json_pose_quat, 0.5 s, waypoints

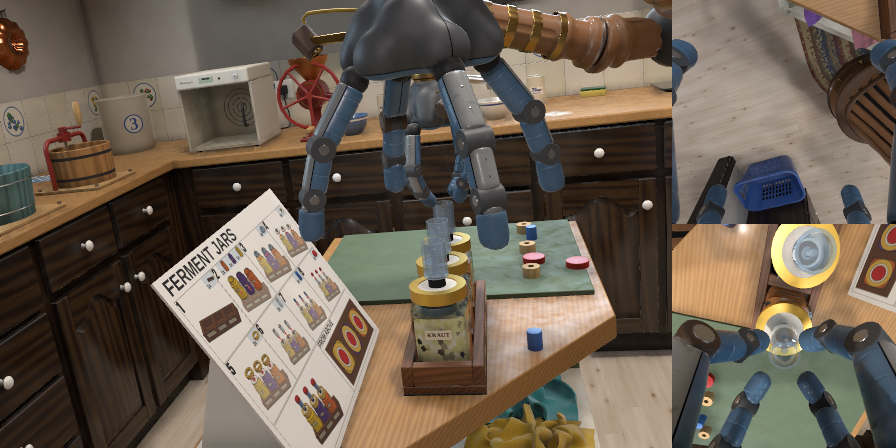R 522 -289 223, 1 2 -100, 54 -84 -1, 46, tips 0 -32 179, 33 0 179, 0 33 179, -33 0 179. L 711 192 345, 0 0 -100, 0 -100 0, 195, tips 0 110 179, 110 0 179, 0 -110 179, -110 0 179. Base. Camera 912 736 491, -19 -94 -26, -96 24 -14
{"right": {"position": [0.522, -0.289, 0.223], "rotation": [0.008, -0.960, -0.280, -0.008], "gripper": 0.046, "thumb": [0.000, -0.032, 0.179], "index": [0.033, 0.000, 0.179], "middle": [0.000, 0.033, 0.179], "ring": [-0.033, 0.000, 0.179]}, "left": {"position": [0.711, 0.192, 0.345], "rotation": [0.001, -1.000, 0.000, 0.001], "gripper": 0.195, "thumb": [0.000, 0.110, 0.179], "index": [0.110, 0.000, 0.179], "middle": [0.000, -0.110, 0.179], "ring": [-0.110, 0.000, 0.179]}, "base": [0.000, 0.000, 0.000]}

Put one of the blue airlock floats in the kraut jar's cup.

{"right": {"position": [0.505, -0.252, 0.254], "rotation": [0.008, -0.915, -0.403, -0.010], "index": [0.033, 0.000, 0.180], "ring": [-0.033, 0.000, 0.178]}}
